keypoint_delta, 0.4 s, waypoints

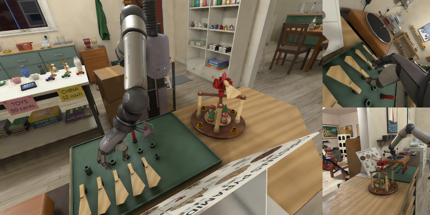R -162 378 299, 0 100 0, -89 0 -46, 32, tips 13 17 105, 20 61 105, 6 61 106, -9 34 56. Base. Camera 485, -4 54 84, 100 7 0

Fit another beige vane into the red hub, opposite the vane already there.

R480551500505500503497501499t500500500i500500500m500500500r500500500 B500500500
